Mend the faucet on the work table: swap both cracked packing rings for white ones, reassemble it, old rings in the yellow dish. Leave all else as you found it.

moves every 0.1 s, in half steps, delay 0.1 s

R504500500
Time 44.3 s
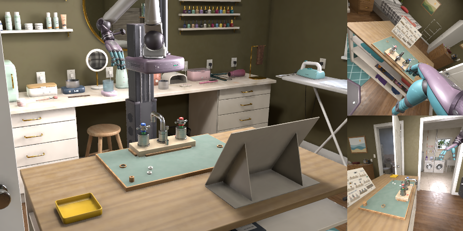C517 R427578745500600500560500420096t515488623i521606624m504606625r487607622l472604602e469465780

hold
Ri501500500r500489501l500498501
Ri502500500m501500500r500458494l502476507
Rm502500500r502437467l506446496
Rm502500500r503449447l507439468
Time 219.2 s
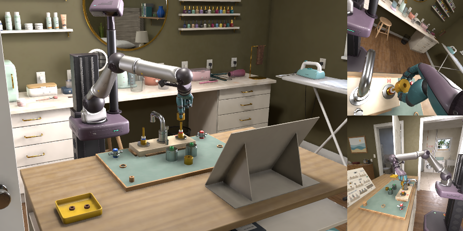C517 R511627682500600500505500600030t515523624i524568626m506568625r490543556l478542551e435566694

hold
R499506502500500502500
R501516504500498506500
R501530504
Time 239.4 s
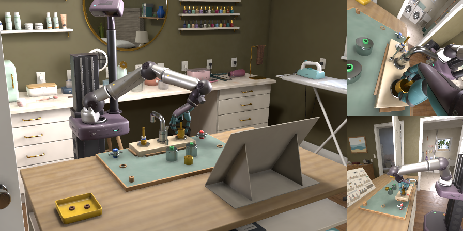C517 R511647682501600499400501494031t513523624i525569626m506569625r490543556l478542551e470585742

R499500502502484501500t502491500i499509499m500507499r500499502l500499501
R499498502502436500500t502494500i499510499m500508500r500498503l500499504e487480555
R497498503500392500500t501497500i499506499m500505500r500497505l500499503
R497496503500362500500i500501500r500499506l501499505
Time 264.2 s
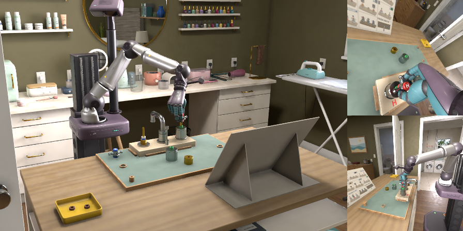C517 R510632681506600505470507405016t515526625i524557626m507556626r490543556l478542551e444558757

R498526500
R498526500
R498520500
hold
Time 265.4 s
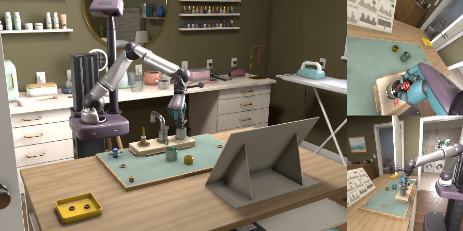C517 R511637681506600505470507405019t515524625i524559626m507558626r490543556l478542551e446560758

Rt500493499i499517499m500517499l500499503
Rt500499500i499510500m500511500r500498507l501498506
Rt500504500m500502500r500500504l500500503
Rm500499500r500500504l500500503
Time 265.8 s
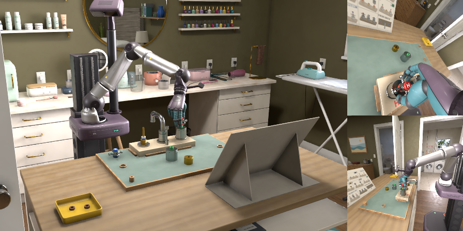C517 R511637681506600505470507405044t515515624i524575625m507574625r490541559l478541554e446560758

R496496501i500499500l500500502
R496482501r500500502
R496466501t500504500i500495500m500495500r500499502l501499502
R498446500r500499502
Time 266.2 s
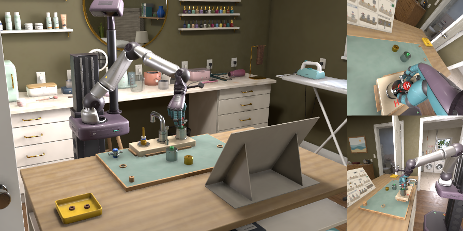C517 R510637681506600505470507405040t515519624i524574625m507574625r490541564l478540558e446560758

R499436502t500504500i500495500
R501442506493500506500t500504500i500495500m500495500
R502456510488500511500i500495500
R503474512488500511500t500504500i500495500m500495500
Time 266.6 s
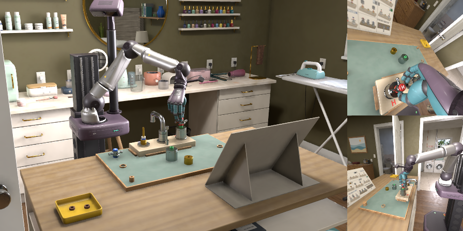C517 R511629681505600505470506405030t515524624i524568625m506569625r490540566l479539559e443558758

Rt500504500i500495500m500495500
Rt500504500i500495500m500495500
Rt500504500i500495500m500495500
Rt500504500i500494500m500495500
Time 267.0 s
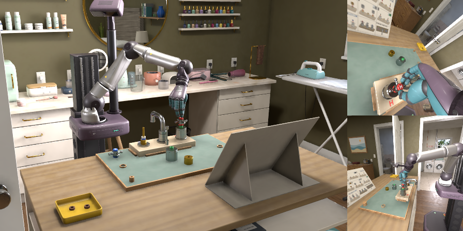C517 R511626682501600500469500405019t515528624i524562626m506562625r490540566l479539559e444559760

Rt500504500i500494500m500495500
Rt500504500i500494500m500495500
Rt499504500i500494500m500495500
Rt499504500m500495500
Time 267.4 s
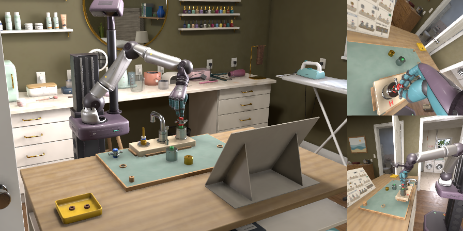C517 R511626683500600500469500405008t516533624i524555626m506556625r490540566l479539559e444559760

Rt500505500m500496500
R498502500t500505500m500497500
R498506500t500505500
R498510500t500505500
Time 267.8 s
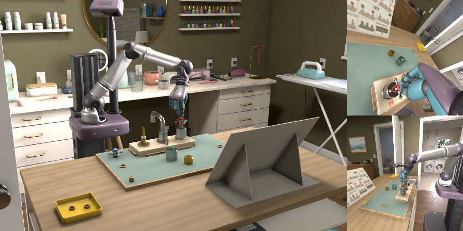C517 R511626683500600500469500405000t515538624i524551626m507551625r490540566l479539559e444559760

R498512499t500502499i500498499m500498499
Rt501508497i499496498m499496498r500500498l500500499
Rt501507497r500500497l501500497
Rt500504499i499498499m500498499
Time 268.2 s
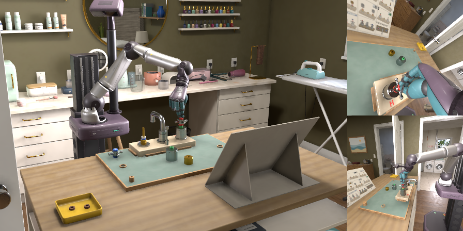C517 R511627682500600500469500405000t515540624i524550625m507550625r490540566l479539559e445559760

R496504501t501508498i499497499m500497499r500500497
Rt501509497i499496499m500496498r500500497l500500498
Rt501510497
R496506501t501511496i499495498m499495497r500501498l500501498
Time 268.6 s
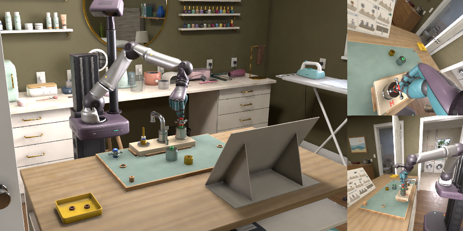C517 R511627682501600500469500405000t515542624i524549625m506550625r490540561l479539556e445559760

R498514500t501512496i498495498
R498526500t501513495i498494497m499494497l500501499
R498536500t502514494r499501499
R496544501t502515494i498493497m500494497
R496544501t502516493m500493496
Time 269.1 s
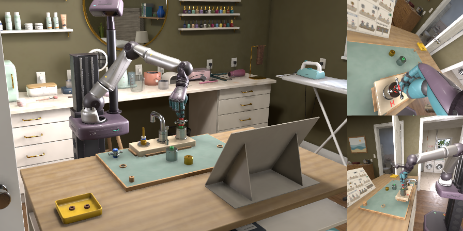C517 R511627682501600499469500405000t515542624i523549625m505549624r490541560l479540554e445560760

Rt502517493i498492497r500501499
hold
R501502496500500500500t502519492i497492496m499493496l500500499
Rt502520491i497492496m499492495r500500499
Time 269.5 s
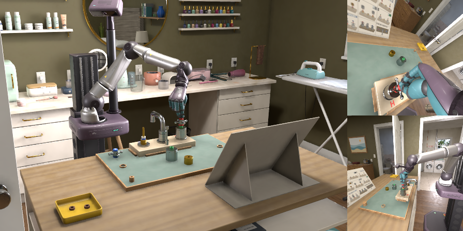C517 R511628682502600499469500405000t515542624i524548625m506548624r490542559l479540554e445560760

Rt503521491i497491496l500501499
Rt504522491i498490496m499491495r500500499l500501499
Rt503523490r500501499
R500500498t503523489i496490495r500501499l500500499
